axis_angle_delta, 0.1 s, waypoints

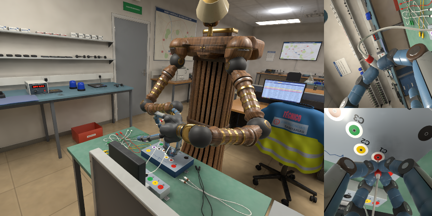R 518 116 91, 18 12 -98, 25 96 16, 6, tips 0 -13 178, 13 0 179, 0 12 178, -12 0 178. L 669 135 335, -22 -95 -20, -40 28 -87, 5, tips 0 12 162, 115 0 177, -1 -13 163, -115 0 177. Base. Camera 1219 665 661, -70 -65 -30, -69 72 5

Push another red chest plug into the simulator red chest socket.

right position: 0.0 0.0 0.0; gripper: 0.0; thumb: 0.0 2.3 -1.6; index: -3.5 -0.3 -2.7; middle: 0.0 -3.2 -2.3; ring: 3.2 0.2 -2.4
left position: 0.1 0.0 0.1; rotation: 0.93 0.17 0.32 0.1; gripper: 0.0; thumb: 0.0 -0.6 -0.5; index: -0.1 0.0 0.0; middle: 0.0 1.0 -0.8; ring: 0.2 0.0 0.1
base: 0.0 0.0 0.0
